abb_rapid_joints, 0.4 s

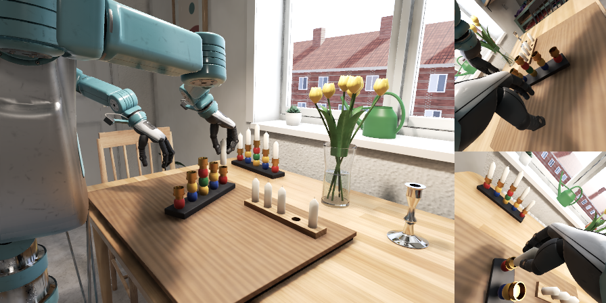R joints 90 -5 -101 63 51 -73 88, 593 51 160, -1 0 -100, 99 -17 -1, 14, tips 15 31 124, 24 60 125, 6 60 125. L joints 78 61 -99 127 48 -42 30, 399 159 125, 0 0 -100, -65 76 0, 53, tips 15 -13 124, 23 -80 125, 6 -80 125. Torso joints 302. Base. Camera 19 -706 374, 60 77 -23, 79 -62 0
T_ROB_R: MoveAbsJ [90.3,-4.6,-101.3,62.8,50.8,-72.7,88.2], vmax, fine, tool0;
T_ROB_R: g_MoveTo 14.1;
T_ROB_R: Set_thumb [15.0,31.2,124.4];
T_ROB_R: Set_index [24.2,60.2,125.4];
T_ROB_R: Set_middle [5.8,60.4,125.1];
T_ROB_L: MoveAbsJ [78.4,60.9,-99.3,127.1,47.8,-41.7,30.4], vmax, fine, tool0;
T_ROB_L: g_MoveTo 52.5;
T_ROB_L: Set_thumb [15.3,-12.8,124.4];
T_ROB_L: Set_index [23.5,-80.2,125.4];
T_ROB_L: Set_middle [5.9,-80.4,125.0];
Set_torso [302.3];
Set_base [0.0,0.0,0.0];

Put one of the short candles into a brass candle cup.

T_ROB_R: MoveAbsJ [89.2,-5.0,-100.5,62.0,49.3,-72.6,87.8], vmax, fine, tool0;
T_ROB_R: g_MoveTo 0.0;
T_ROB_R: Set_thumb [15.0,33.6,123.9];
T_ROB_R: Set_index [23.7,58.4,125.1];
T_ROB_R: Set_middle [5.9,58.5,125.0];
T_ROB_L: MoveAbsJ [78.3,60.9,-99.3,127.0,47.8,-41.6,30.3], vmax, fine, tool0;
T_ROB_L: g_MoveTo 52.8;
T_ROB_L: Set_thumb [15.7,-13.1,124.3];
T_ROB_L: Set_index [23.4,-80.1,125.4];
T_ROB_L: Set_middle [6.1,-80.7,125.0];
